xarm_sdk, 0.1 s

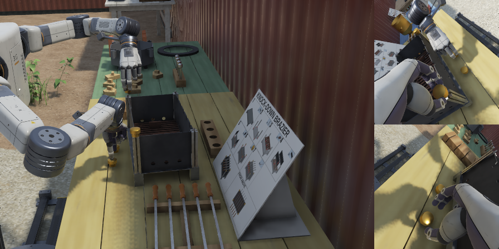R 403 -73 53, 0 0 -100, 0 100 0, 47, tips 15 16 125, 24 77 125, 6 78 125, -10 40 66, -22 39 60. L 467 149 212, 0 0 -100, 0 100 0, 24, tips 15 -27 124, 24 -66 125, 6 -65 125, -11 -43 56, -22 -42 51. Base. Camera 501 -1454 732, 11 91 -39, 99 -12 -2
right.set_servo_cartesian([402.9, -73.2, 53.2, -179.9, -0.2, -179.9])
right.set_gripper_position(413)
right.move_thumb(14.8, 16.0, 124.5)
right.move_index(23.8, 77.2, 125.3)
right.move_middle(5.9, 77.9, 125.3)
right.move_ring(-10.0, 40.3, 65.9)
right.move_little(-21.6, 38.7, 59.5)
left.set_servo_cartesian([466.7, 148.8, 212.4, -180.0, 0.2, 179.9])
left.set_gripper_position(209)
left.move_thumb(15.3, -26.9, 124.1)
left.move_index(23.9, -65.6, 125.2)
left.move_middle(5.7, -65.4, 124.8)
left.move_ring(-10.5, -42.5, 56.0)
left.move_little(-21.8, -41.6, 51.2)
base.move(0.0, 0.0, 0.0)

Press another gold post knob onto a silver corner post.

right.set_servo_cartesian([402.9, -73.2, 53.5, -179.9, -0.2, -179.9])
right.set_gripper_position(411)
right.move_thumb(14.8, 16.0, 124.6)
right.move_index(23.8, 76.9, 125.3)
right.move_ring(-10.1, 40.2, 65.5)
right.move_little(-20.9, 39.4, 59.1)
left.set_servo_cartesian([466.0, 148.0, 206.4, -180.0, 0.2, 179.9])
left.set_gripper_position(73)
left.move_thumb(17.2, -47.9, 118.1)
left.move_index(21.9, -54.6, 122.2)
left.move_middle(5.7, -56.4, 121.8)
left.move_ring(-10.7, -42.8, 55.6)
left.move_little(-21.4, -41.5, 51.2)
base.move(0.0, -0.2, 0.0)
